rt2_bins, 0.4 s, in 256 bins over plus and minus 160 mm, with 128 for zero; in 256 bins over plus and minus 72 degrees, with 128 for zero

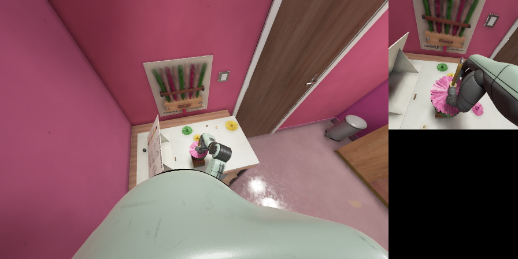R 461 -140 265, 15 37 -92, 93 -38 0, 6, tips 23 37 129, 24 71 131, 8 53 80, -14 50 71. Base. Head -14 55. Camera 100 -17 998, 56 -14 -82, -24 -97 0

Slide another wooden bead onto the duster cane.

0 128 128 114 128 128 128 238 128 124 129 128 131 129 128 128 128 128 128 128 128 128 128 128 128
